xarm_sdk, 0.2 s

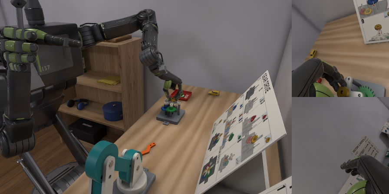R 538 -248 428, 95 32 -2, 32 -92 23, 96, tips 15 -12 123, 21 106 124, 4 106 125, -13 107 122, -28 104 102. L 508 279 98, 0 0 -100, -62 -79 0, 15, tips 16 -33 123, 23 -63 125, 5 -63 124, -10 -42 56, -22 -41 51. Base. Camera 878 -458 491, -52 74 -43, 82 57 -1
right.set_servo_cartesian([537.9, -248.5, 427.8, 95.5, -76.6, 103.3])
right.set_gripper_position(850)
right.move_thumb(15.0, -12.0, 123.1)
right.move_index(21.1, 105.7, 124.2)
right.move_middle(3.9, 106.2, 125.3)
right.move_ring(-12.5, 106.7, 121.6)
right.move_little(-28.1, 104.4, 102.2)
left.set_servo_cartesian([508.1, 279.1, 97.9, -180.0, -0.1, -38.0])
left.set_gripper_position(132)
left.move_thumb(15.6, -32.9, 123.4)
left.move_index(23.1, -62.6, 124.7)
left.move_middle(4.7, -63.0, 124.3)
left.move_ring(-9.7, -41.8, 56.2)
left.move_little(-21.7, -41.3, 51.3)
base.move(0.0, 0.0, 0.0)

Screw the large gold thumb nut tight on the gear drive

right.set_servo_cartesian([538.0, -247.8, 428.0, 95.4, -76.5, 103.4])
left.set_servo_cartesian([507.3, 281.8, 97.8, -180.0, -0.1, -62.3])
left.set_gripper_position(2)
left.move_thumb(19.1, -67.8, 105.9)
left.move_index(20.6, -43.1, 116.7)
left.move_middle(4.9, -46.6, 116.4)
left.move_ring(-10.7, -42.6, 55.6)
left.move_little(-21.4, -41.4, 51.3)
base.move(0.0, 0.1, 0.0)
